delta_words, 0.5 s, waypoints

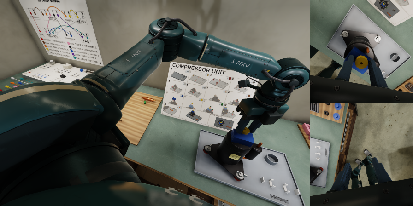R 470 276 -105, 0 100 -1, 12 -1 -99, 48. L 310 357 272, 0 100 0, 100 0 7, 35. Base. Head 48 41. Camera 554, 0 66 75, 100 0 0

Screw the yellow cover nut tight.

R right 0 L right 0 ccw 29 B500500500
